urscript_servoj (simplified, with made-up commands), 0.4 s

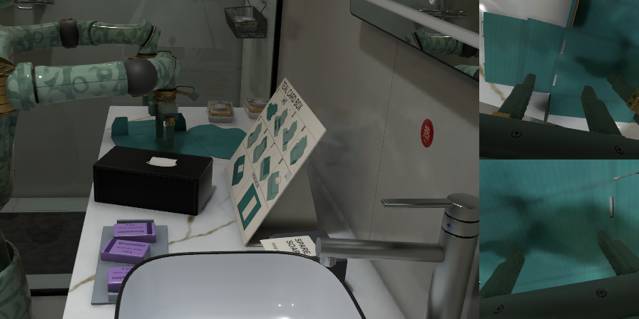R joints 110 12 -102 77 126 -97 97, 579 -44 36, 0 -2 -100, -7 -100 2, 95. L joints 105 28 -84 85 129 -110 88, 585 115 97, 0 -11 -99, -7 -99 11, 60. Torso joints 196. Base. Camera -16 -1657 658, 43 82 -37, 89 -45 5
right: servoj([1.9137, 0.2163, -1.7860, 1.3356, 2.2032, -1.6943, 1.6856])
right: rq_move(35)
left: servoj([1.8372, 0.4852, -1.4719, 1.4760, 2.2465, -1.9224, 1.5435])
left: rq_move(116)
set_torso([0.196])
set_base([0.000, 0.000, 0.0000])

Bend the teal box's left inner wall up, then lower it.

right: servoj([1.8481, 0.2085, -1.7952, 1.3130, 2.1298, -1.6413, 1.6574])
left: servoj([1.8346, 0.4810, -1.4718, 1.4654, 2.2458, -1.9231, 1.5375])
